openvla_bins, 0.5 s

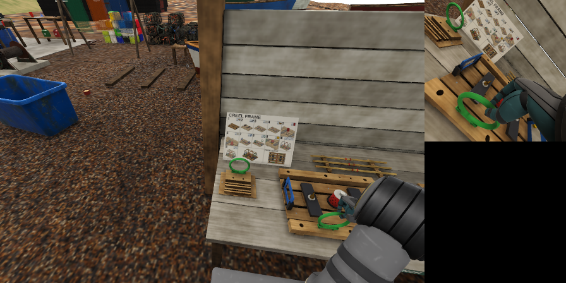R 487 273 657, 0 79 61, 14 -61 78, 1, tips 13 29 104, 13 48 105, 5 37 53. Base. Camera 815, 0 -76 -65

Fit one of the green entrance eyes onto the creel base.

128 135 135 128 128 128 0 128 128 128 128 128 128 128 128 128 128 128 128
